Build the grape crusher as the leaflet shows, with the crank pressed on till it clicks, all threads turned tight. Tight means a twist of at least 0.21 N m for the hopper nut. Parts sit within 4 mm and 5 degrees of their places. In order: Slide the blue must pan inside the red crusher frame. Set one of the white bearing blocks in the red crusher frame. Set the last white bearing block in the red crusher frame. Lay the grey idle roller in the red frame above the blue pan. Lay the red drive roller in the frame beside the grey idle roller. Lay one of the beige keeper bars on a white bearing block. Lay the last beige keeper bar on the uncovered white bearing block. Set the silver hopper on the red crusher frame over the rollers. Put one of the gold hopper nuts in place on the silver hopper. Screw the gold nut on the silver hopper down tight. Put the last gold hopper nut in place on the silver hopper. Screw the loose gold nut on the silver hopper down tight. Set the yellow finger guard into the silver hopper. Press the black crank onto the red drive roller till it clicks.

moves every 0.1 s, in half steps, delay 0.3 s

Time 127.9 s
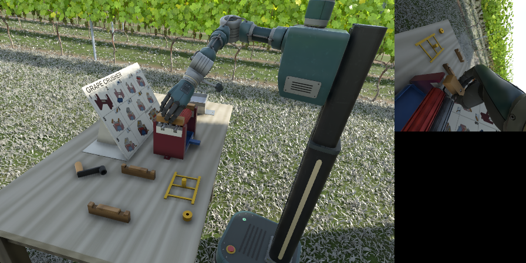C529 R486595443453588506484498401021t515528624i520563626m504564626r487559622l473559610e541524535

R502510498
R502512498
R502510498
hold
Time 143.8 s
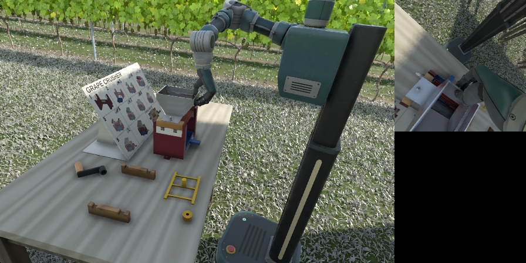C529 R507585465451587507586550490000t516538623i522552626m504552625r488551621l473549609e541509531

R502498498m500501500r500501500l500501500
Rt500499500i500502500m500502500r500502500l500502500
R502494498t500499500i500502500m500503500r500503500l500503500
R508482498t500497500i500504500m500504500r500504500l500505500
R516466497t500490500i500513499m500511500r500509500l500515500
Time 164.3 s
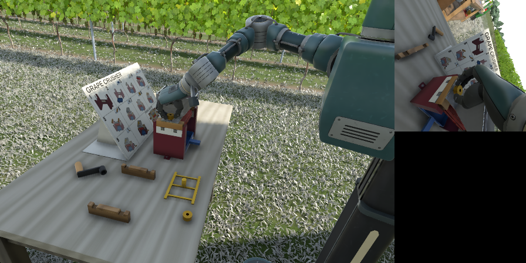C529 R484592442504591540401499512020t514529624i523563625m506564626r490543556l478542551e557520479

R500502498502540498500
R500502498500540500500
R500500498500536500500
R502500498500522500500
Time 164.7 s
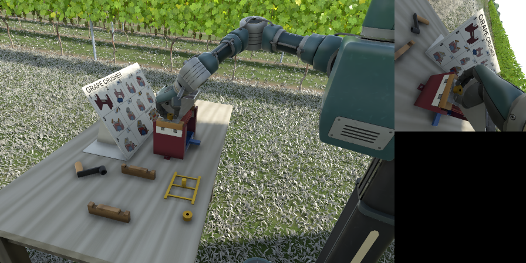C529 R484592442516591537408499540020t514529624i523563625m507565626r490543556l478542551e551521473

hold
hold
R503502495t502509498i499497499m500492497
R503504495t500502499i500499499m500498499
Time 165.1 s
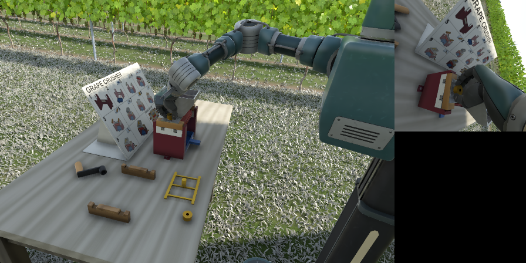C529 R483592442523592533419499558020t514529624i523563625m507565626r490543556l478542551e548523470

Rt500499500i500501500m500501500
R501500496t500498500i500501500m500501500
R502490498t500498500i500502500m500501500
R502480498500502500500t500497500i500502500m500502500e500484498
R505480493497512505500t500494500i500506500m500506499r500499502l500499501
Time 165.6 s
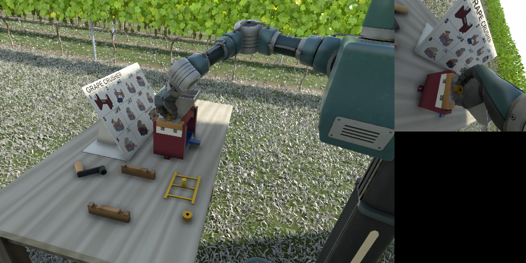C529 R484592442523592533419499558023t514528624i524565625m507567626r490543556l478542551e548523470

R508488488493522507500t500489500i500512500m500511499r500498504l500498504
R510496488492528510500t501485500i500516500m500514499r501497505l501497504
R510498488490530510500t501483500i500517500m500516500r500499506l501499505
R510496488490528510500t500482500i500517500m499516500r500500504
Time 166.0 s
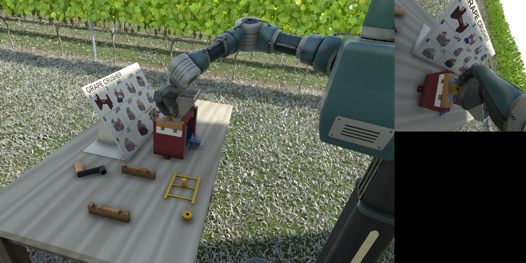C529 R484589441523593529424499565036t514522624i524572625m507573625r490542558l478541552e548521470

R512496487492528510500t500483500i500516500m499516500r500501503l501500503
R511496485492528512500r500500502l500500502
R509496486492526510500m500505500r500500502l500500502
R507496493495516505500
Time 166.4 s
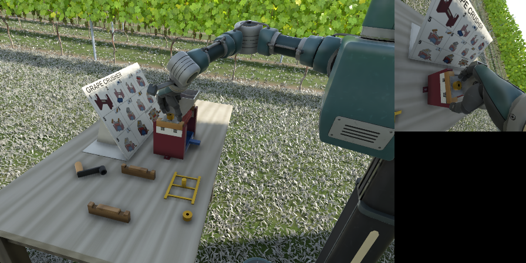C529 R486588439520596517440498580080t515500624i524595625m506594626r490541563l479539557e548524470

R504500497498506502500r500499501
R502500498r500499501
R501500496500500500500
R501498496
